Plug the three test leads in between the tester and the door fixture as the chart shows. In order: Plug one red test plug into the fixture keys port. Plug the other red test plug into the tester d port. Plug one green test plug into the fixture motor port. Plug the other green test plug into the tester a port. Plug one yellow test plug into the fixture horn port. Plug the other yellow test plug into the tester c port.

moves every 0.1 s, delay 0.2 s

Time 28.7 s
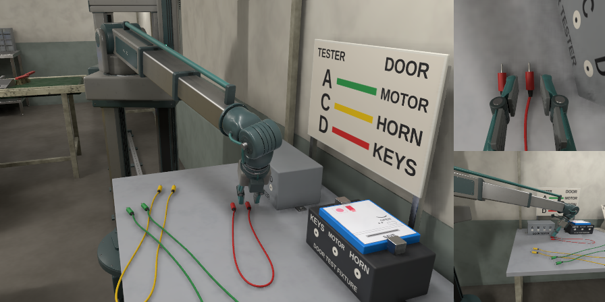C520 R519610467494586550599500511028e509556459

hold
hold
R500500500500500500490
R500500500500500500472
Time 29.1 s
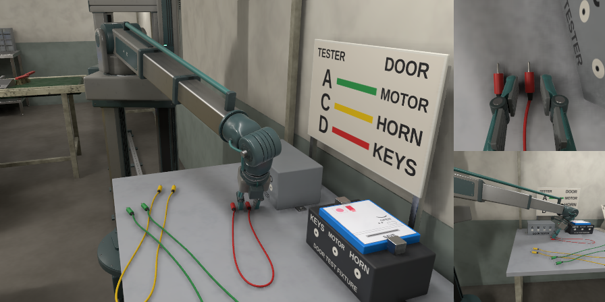C520 R519614467494586550599500511028e509560459

hold
hold
hold
hold
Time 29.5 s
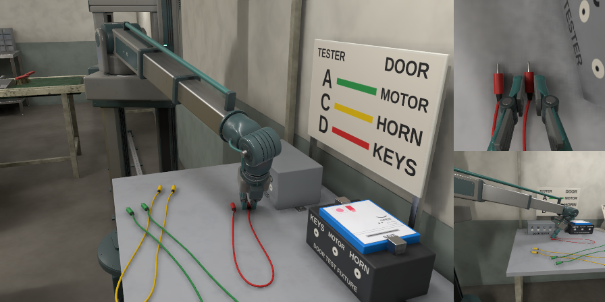C520 R519614467494586550599500511012e509560459

hold
hold
R500489500500503500500
R501477498500507499500
R503468491500512498500
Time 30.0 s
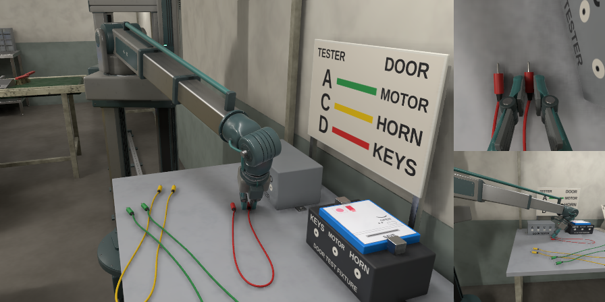C520 R519614467494587550599500511011e509560459

R505467483500516495500
R509473475500520494500
R510479472500522492500
R510485470499523492500
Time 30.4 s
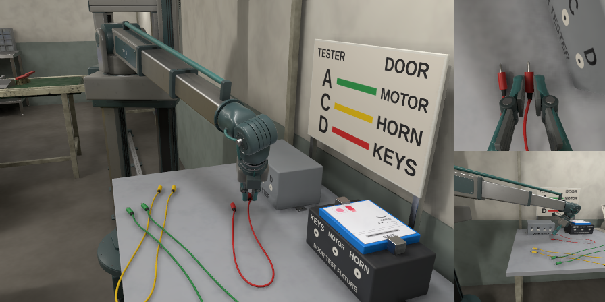C520 R520605465502587550600498500011e506552457

R510488470499523492500
R510491470498523492500
R510493470498523492500
R511495469497523493500
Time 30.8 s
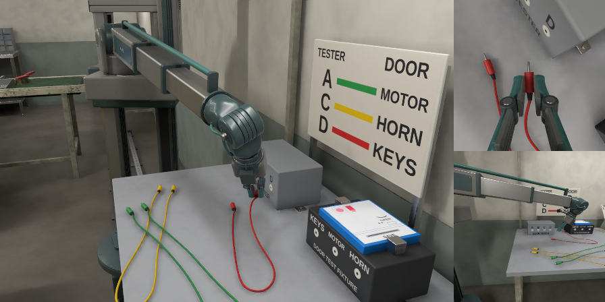C520 R523599455522586546596489474011e499547450

R510496469496523493500
R510497469496523493500
R510499470495523493500
R510500470495523494500
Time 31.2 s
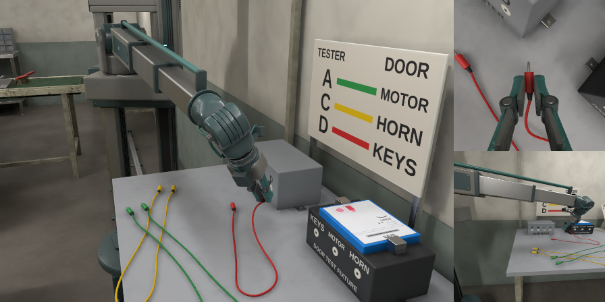C520 R526597444540585535585481450011e493546446

R510502469494523494500
R510503469494523494500
R510505469494523494500
R510507469493523495500
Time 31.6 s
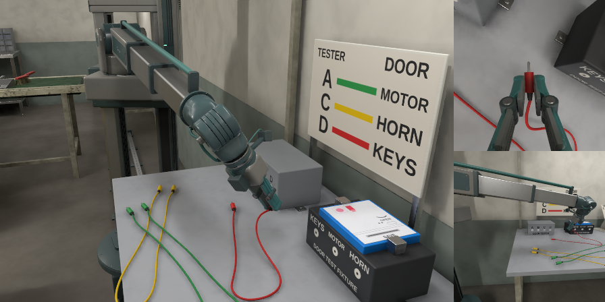C520 R530597434553583518567472431011e489546446

R510509469493523496500
R511510472493522497500
R511511475494520497500
R511511483495514498500
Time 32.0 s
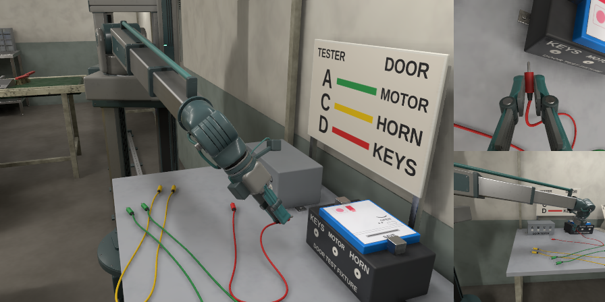C520 R533599423560580497545463419011e488550448

R510510490496509499500
hold
R503503499499502500500
hold
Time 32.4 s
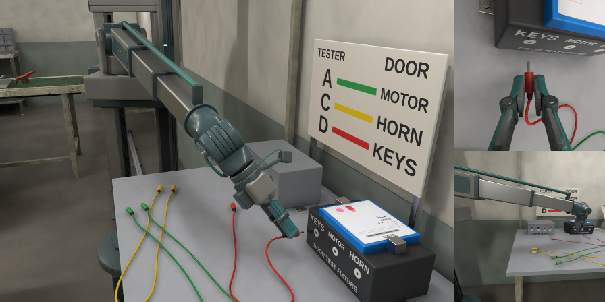C520 R536603416560578481528457414011e491554449

R500500500
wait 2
R501500500
R503500501
R505500502
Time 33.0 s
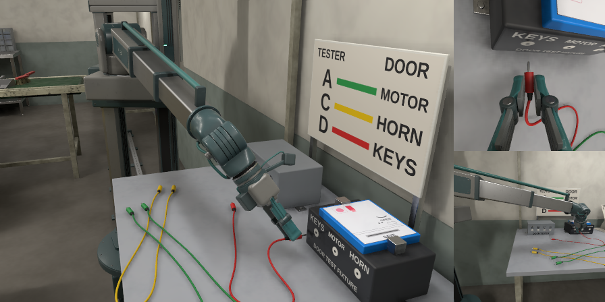C520 R537603416559578479526456414011e492555450

R507500502
R507499502
R507499502
R506500502
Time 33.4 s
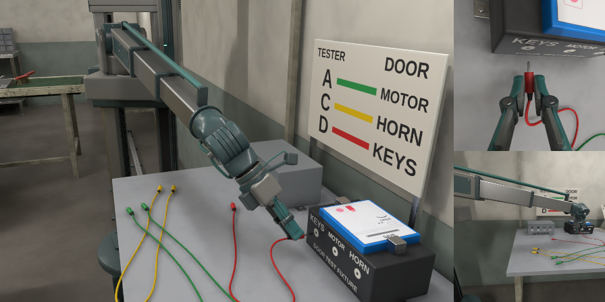C520 R539603416559578479526456414011e494555450

R506500502
R507500502
R507500503
R507500503
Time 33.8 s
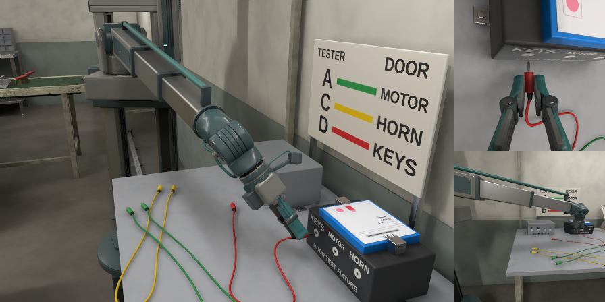C520 R541603417559578479526456414011e495555451

R507500503
R507500502
R507500502
R507500502
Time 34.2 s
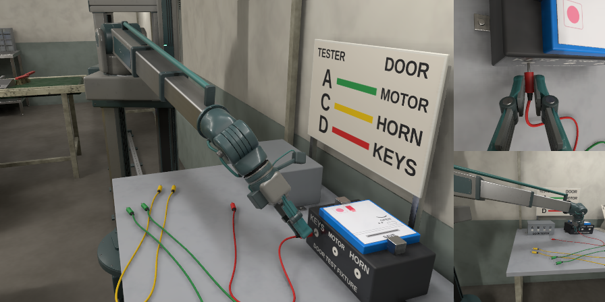C520 R543603418559578479526456414011e498555452

R508500502
R509500502
R509500502
R511500503
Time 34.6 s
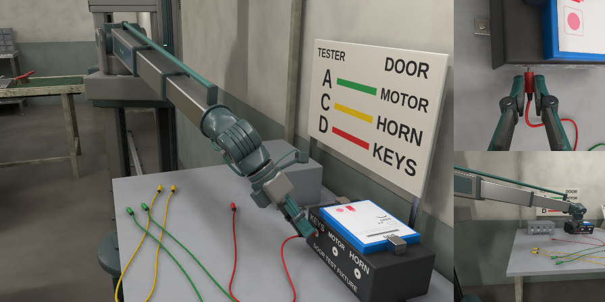C520 R544603418559578479526456414011e499555452

R512500503
R512500503
R510500503
hold
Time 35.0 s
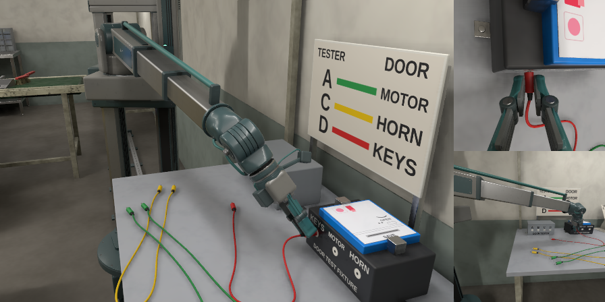C520 R546603419558578478527456414011e501554453

hold
R503500500
R498500499
R497500498
hold
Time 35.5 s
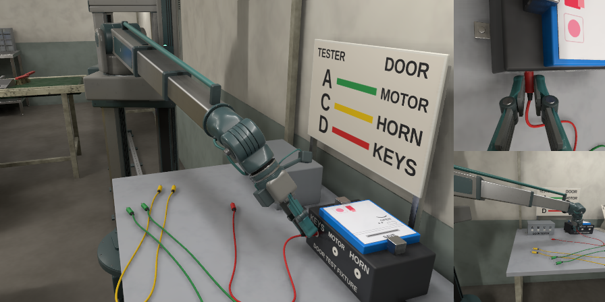C520 R546603419558578478527456414011e501554453

hold
hold
hold
R498500500500500500517
hold
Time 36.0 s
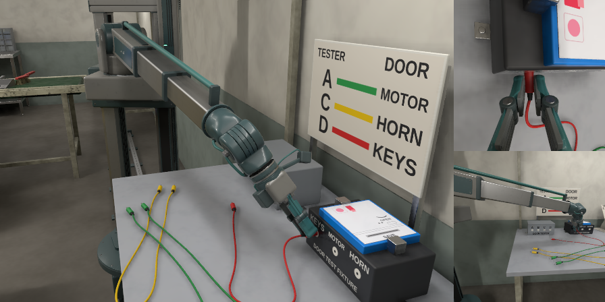C520 R546603419559578479527456414011e500555452

R498500499
hold
hold
hold
R497495502500498500500
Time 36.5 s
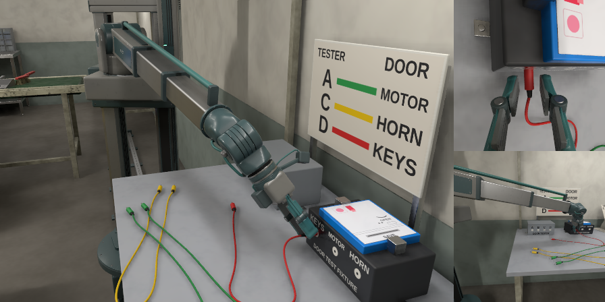C520 R545603418559578479526456414028e500555452

R492485505500495500500
R485478511501491500500
R478477518503486501500
R475483523505482502500
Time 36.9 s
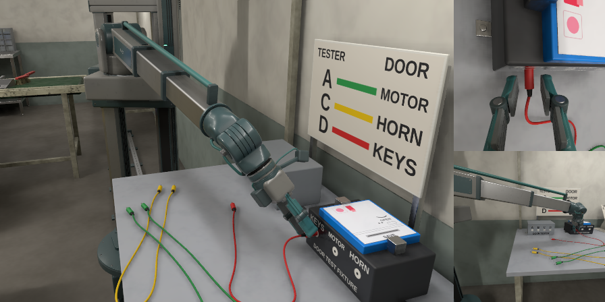C520 R544602419560578480528456415028e499553452

R476489525506479504500
R478493524507478504500
R479496524507477505500
R479499524506477505500
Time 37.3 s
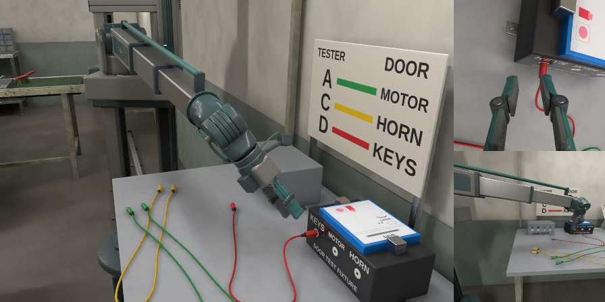C520 R537595426561579495544461419028e491547451

R480500524506477506500
R481501524506477506500
R481502523506477507500
R481503523505477507500
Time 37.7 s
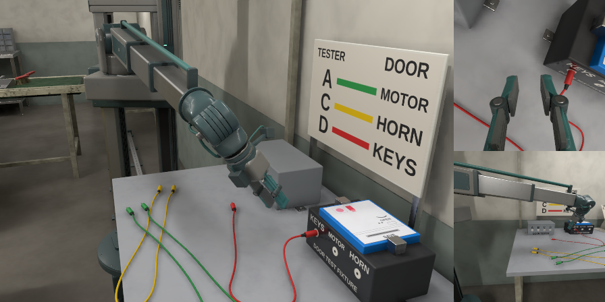C520 R530594434555582516566469432028e488544448

R481503522504477507500
R482503523504477507500
R482504523503477507500
R482505523503477508500
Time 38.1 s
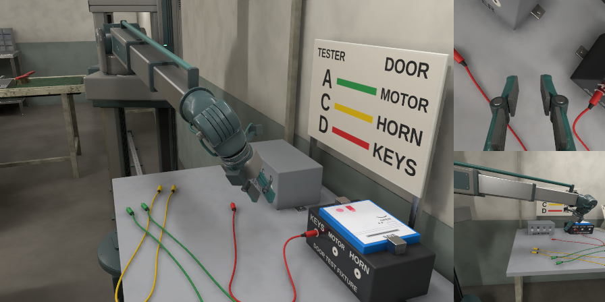C520 R524595442542585534584478450028e490544446

R482506523502478508500
R482507523502478508500
R483508523501478508500
R483509522501478508500
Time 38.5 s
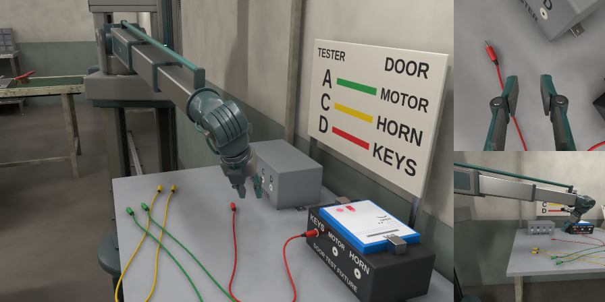C520 R518597450524586545596487474028e493545447

R484511521500479507500
R486512518500483506500
R490511514500488504500
R494508508500493503500
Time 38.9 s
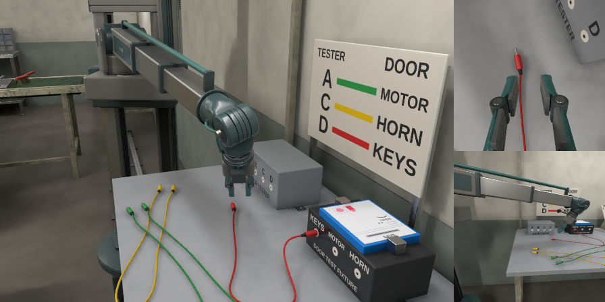C520 R512600458504587550600496499028e498547451

hold
hold
hold
R500508506500499500500
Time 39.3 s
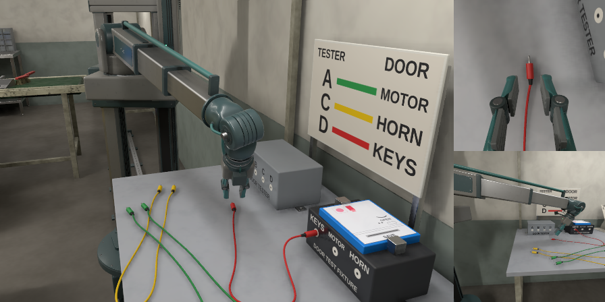C520 R509603461495587550599500510028e500550455

R499517512500498500500
R499525513
R499527510
R500523505
